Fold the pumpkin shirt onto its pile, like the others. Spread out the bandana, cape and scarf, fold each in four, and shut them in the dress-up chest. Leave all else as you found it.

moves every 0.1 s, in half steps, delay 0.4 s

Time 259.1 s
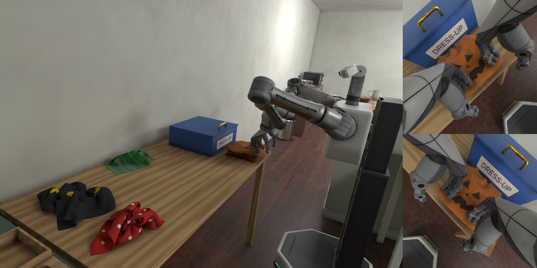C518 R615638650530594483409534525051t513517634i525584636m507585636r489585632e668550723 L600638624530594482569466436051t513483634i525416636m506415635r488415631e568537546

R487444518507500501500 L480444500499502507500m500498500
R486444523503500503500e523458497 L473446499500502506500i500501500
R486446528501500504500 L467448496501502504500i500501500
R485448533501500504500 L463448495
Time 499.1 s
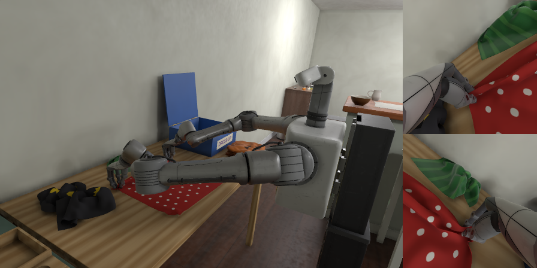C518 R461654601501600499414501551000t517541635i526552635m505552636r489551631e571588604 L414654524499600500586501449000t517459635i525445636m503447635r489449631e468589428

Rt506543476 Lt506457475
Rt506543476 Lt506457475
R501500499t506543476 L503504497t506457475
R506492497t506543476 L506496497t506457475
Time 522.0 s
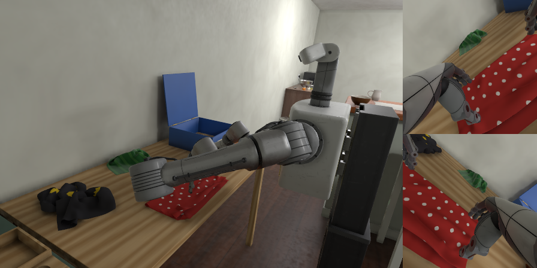C518 R521636555499600500410499544080t511504634i525600636m507600635r488600632e606604605 L488637501498600501581502442077t511496634i525404636m507401636r489399632e471581405

R507502487t501509500i500489500m500489500r500489500 L510500493t502491500i500511500m500511500r500511500
R506502489499496499500t501508500i500489500m500489500r500489500 L508500494500502500500t502491500i500511500m500511500r500511500
R504502487t501508501i500489500m500489500r500489500 L507500496t502490500i500506500m500511500r500511500
R504502487t501508501i500494500m500495500r500495500 L506500494499502499500t502490500i500505499m500506499r500506500
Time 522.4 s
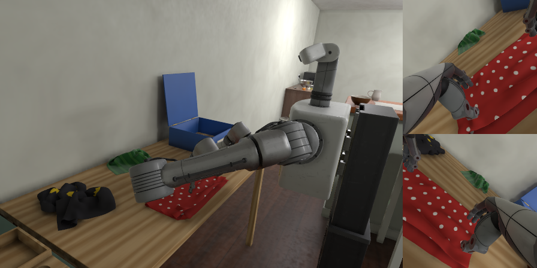C518 R522637552499600500409499542052t513518634i525586636m507586635r489587632e606605605 L489638500499600500581501441052t513484634i525417636m507414636r489414632e472582405

R503502489500498500500t500502500i500495500m500496500r500495500 L506502494t501497500i500503500m500505499r500505500
R501502490500496500500t501503500m500498500 L506500497500502497500t501497500i500502500
R500502492500496500500t500505498i500496499 L504500499t500496499i500503500m500503500
R499502493t500501500i500499500 L501500499t500499500i500500499m500501500
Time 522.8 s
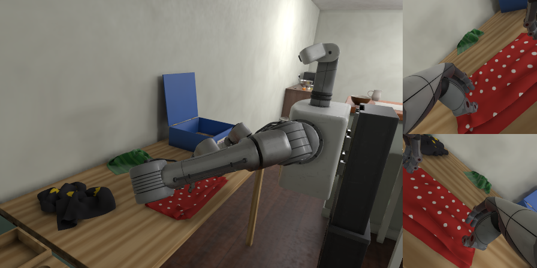C518 R523638550500600500408500540028t515528634i525572636m507572635r489573632e605606604 L491638499499600500580501440028t515473634i525429636m507428636r489428632e472582404

R497504492t500501500 L501504499t500499500i500499500
R497504492 L501504499i500499500m500499500
R497506492 L501506499
R497506492 L500506500499502499500
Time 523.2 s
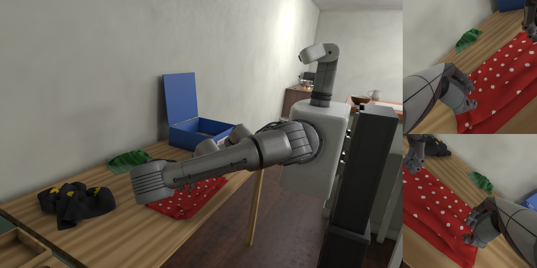C518 R523638548500600500407500538019t516533634i525568635m506569635r489569632e605607603 L492638499501600500579499439019t516467634i525432635m507432635r489431632e472582403

R499508490 L501508501
R497508492 L499508501e499496504
R497510492 L500510500
R497510492 L500510500
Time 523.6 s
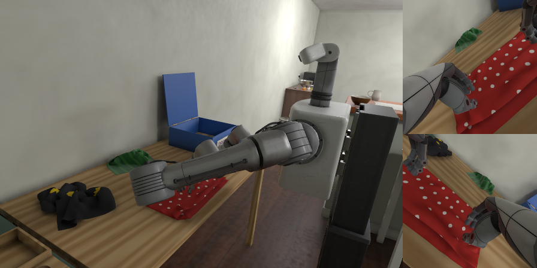C518 R522640546500600500407500538020t516533634i525569636m506569635r489569632e603608602 L492640498501600500579499439020t516468634i525431635m507431635r489431632e472583403

R497512492 L501510501
R497512492e493500499 L500510500
R499510493e493498499 L500512500
R499510496e497502497 L500514500
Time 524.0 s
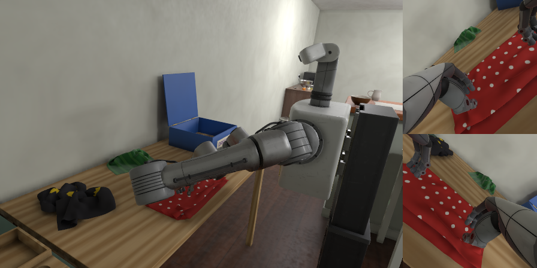C518 R521642545500600500407500538020t516533634i525569636m506569635r489569632e602610601 L491642499502600499579498439020t516468634i525431635m507431635r489431632e472582403

R499512496499500499500e500506494 L501512499499500499500
R500512497 L503512500
R503510497 L503510500
R503510497 L503510500
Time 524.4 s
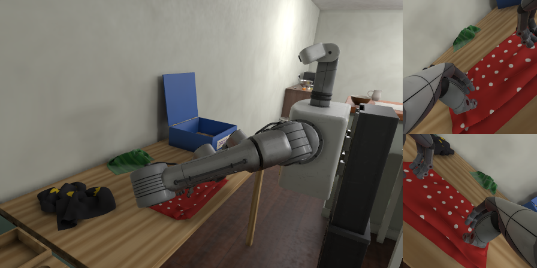C518 R520645543500600500407500538020t516533634i525569636m506569635r489569632e601611600 L491645499502600499579498439020t516468634i525431635m507431635r489431632e473584403

R501510499 L501510499
R501512499 L501512499
R501512499 L501512499
R501512499 L501510499
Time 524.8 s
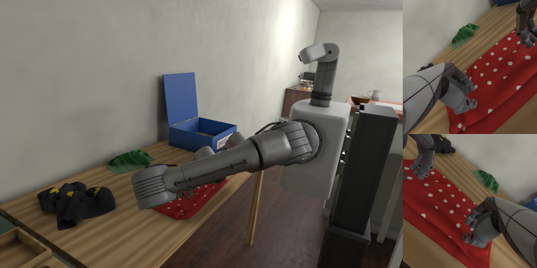C518 R520647543501600499407501538020t516533634i525569636m506569635r489569632e602612599 L491647499503600498579497439020t516468634i525431635m507431635r489431632e473586403

R503510500 L501510499
R503508500 L501510499
R501506499 L503508500
R501506499 L503504500
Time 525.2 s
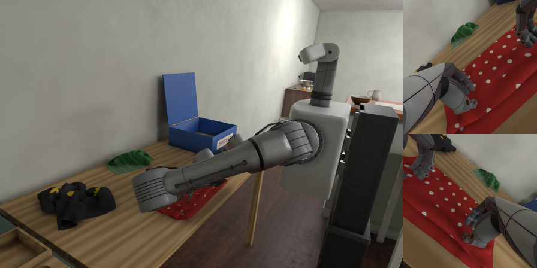C518 R520650543501600499407501538020t516533634i525569636m506569635r489569632e602613598 L491650499503600498579497439020t516468634i525431635m507431635r489431632e474587403

hold
hold
hold
R501500499500498497500 L501502499
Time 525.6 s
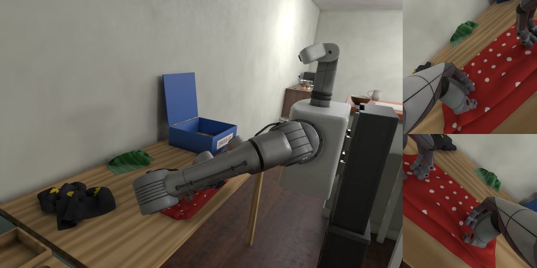C518 R520652542501600499407501538020t516533634i525569636m506569635r489569632e603614598 L491652499503600498579497439020t516468634i525431635m507431635r489431632e474589403

R501502499 L500504500499500499500
R500504500500500497500 L500506500
R501504501500500497500 L501504499
R500502500500500497500
R501500499 L501502499
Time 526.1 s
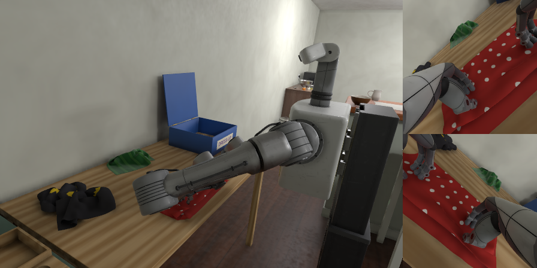C518 R520653542502600499407502537020t516533634i525569636m506569635r489569632e603614598 L491653499503600498579497439020t516468634i525431635m507431635r489431632e475589403

hold
Ri500501500
hold
hold
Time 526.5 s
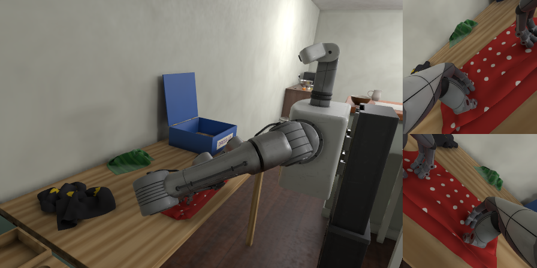C518 R520653543504600499407504537020t516533634i525568636m506569635r489569632e603614598 L491653499503600498579496439020t516467634i525431635m507431635r489431632e475590403

R506502500500500503500t499496500i500505500m500503500r500504500 L504502496499498501500t499505500i500494500m500496500r500496500
R508502497t499491500i500509500m500507500r500507500 L508504494500498503500t499509500i500490501m500491501r500492500
R510502496500500503500t498486500i500514500m500510500r500510500 L508504494t498514500i500485501m499486501r500490500
R508502497t497483499i500516499m500514500r500511500 L507502493t497517499i500482500m499483500r500489500
R507502499t497482499i500518499m500516500r500511500 L506504494t497519499i500479499m499481499r500489500
R506502497t497482498i500519498m500518499r500511500 L506504494t497519499i500479499m500481499r500489500
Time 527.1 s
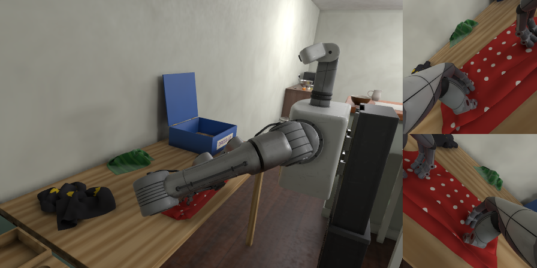C518 R521654543503600499407503537023t515532634i525570635m507571635r489571632e603614598 L491654499503600498579497439023t515469634i525430635m507429635r489429632e475590403

R507500496t499491500i499518498m500519499r500511500 L507504496500500500500i500480498m500482498r500489500
R508500497t499495501i499516499m500519499r500511500 L506502494t499509500i500481498m500483499r500489499
R508500497t499496501i500505501m500518499r500510500 L506502494i500484498m500485499r500489499
R508500497t499494500i501500502m499516499r500510500 L507502496t499505500m500486499r500489500e497496503
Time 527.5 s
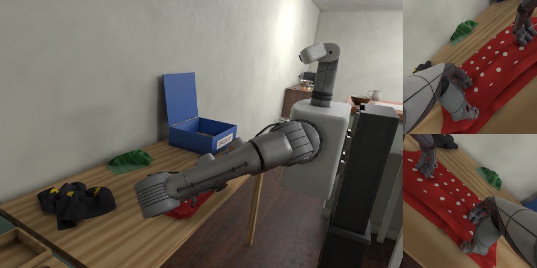C518 R522654542502600499407502537060t512512633i525590634m507586634r489585632e605615598 L493654498502600498579498439062t512488633i524411635m506410634r489415632e475591403

R507500496t499493500i501500502m499514499r500509499 L507500496500500500500t499505500i501502502m501489499r500491500
R506500497501500501500m500508500 L507500496t499504501i501507503m501493501
R506500497m500502501r500503500 L507500496m501499502
R508500497t500499500m500497501 L508500494i500506502m500503502
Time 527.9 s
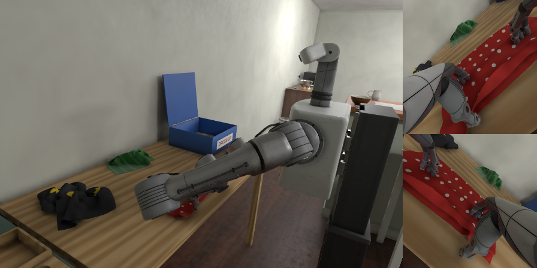C518 R524654541502600499407502537089t511502634i524606634m507609633r488599632e606616597 L494654497502600499579498439095t510500633i524387633m506390633r489400631e476592402

R508500497i500499501m500493502 L508500494i500505501m500506501
R508500497i500498501m500491502 L508500494i500505501m500508502
R507500496m500491502 L506502494m500509502
R507500496i500498500m500491501 L506502494m500508502
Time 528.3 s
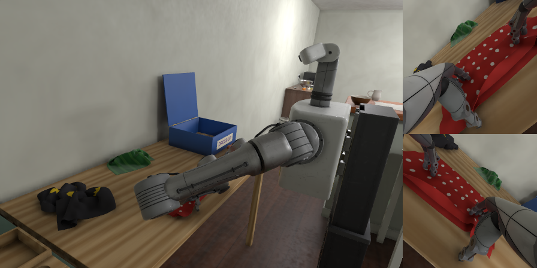C518 R525654541501600500407501537101t510496634i525608635m506618633r488607631e606616597 L495654496501600499579498439102t510505634i525390635m507381634r489393631e476591402

R508500497i500498500m501492501 L507502493m500509501
R508502497m501493500e501496504 L508504494i499501500m500508500
R510502496i500501500m500494500 L508504494500500500500t500499500m500502500r500501500
R510502496 L508504494t500491501i500504500m500502500r500504500
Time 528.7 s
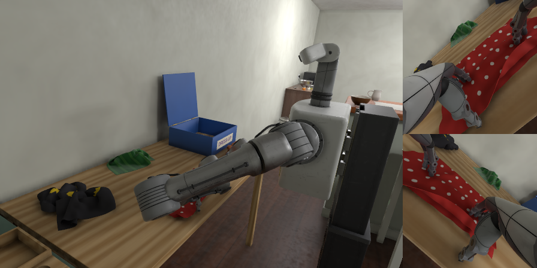C518 R526654540501600500407501537097t510496634i525606636m506611635r488607632e607617597 L496654495501600499579499439097t510504634i525395636m507387635r489393631e476592401

R508502497 L507502493t500485502i500508501m500503501r500505500
R508502497500500500500 L507502493t500488501i500507501
R508502497i500501499m500497501 L508502494t499496500i500504501r500503500
R508500497m500498501 L508504494t499503499i500501500m500502500
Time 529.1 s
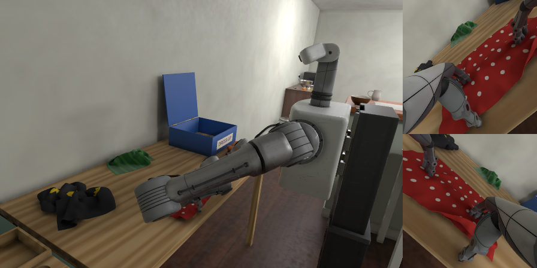C518 R527654540500600500407501537094t510496634i525605636m507606635r488607632e608616597 L497654495500600500579500439094t510504634i524396636m507391635r489394631e476593401

R507500499 L508504494t498505499i500500499r500502500
R504502499 Lt499505499i500500499
R504502499m500499500 Lr500501500
Lr500502500
